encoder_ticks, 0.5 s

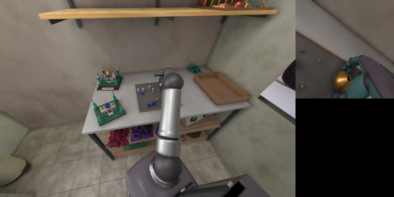R joints 36 56 -1 55 16 33 -23, 669 -396 850, 0 0 -100, 92 -39 0, 61, tips 15 9 125, 24 85 125, 6 84 126, -10 40 66, -21 39 60. Torso joints 577. Base. Camera 15 113 1466, 62 -33 -71, -47 -88 0
2457,2688,2039,2679,2229,2423,1781,61,15,9,125,24,85,125,6,84,126,-10,40,66,-21,39,60,577,0,0,2048

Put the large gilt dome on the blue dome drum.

2456,2688,2039,2681,2229,2420,1781,51,15,14,125,24,80,125,6,79,126,-10,40,66,-21,39,60,577,0,0,2048
